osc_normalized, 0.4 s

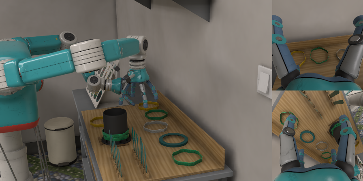R 495 -288 1057, 0 0 -100, 0 100 0, 126, tips 0 -73 123, 72 0 123, 0 72 123, -72 0 123. L 625 107 985, 94 -31 -14, -13 -71 70, 126, tips 0 93 108, 94 0 110, 0 -93 110, -95 0 109. Base. Camera 60 -1533 1492, 31 91 -29, 94 -34 -4

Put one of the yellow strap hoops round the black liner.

[0.000, 0.000, 0.000, 0.000, 0.000, 0.000, -1.00, 0.000, 0.000, 0.000, 0.000, 0.000, 0.000, 0.000, 0.000, 0.000, 0.000, 0.000, 0.000, 0.349, 0.349, -0.150, -0.002, 0.002, 0.462, -1.00, 0.000, 0.000, 0.000, 0.000, 0.000, 0.000, 0.000, 0.000, 0.000, 0.000, 0.000, 0.000, 0.000, 0.000, 0.000]
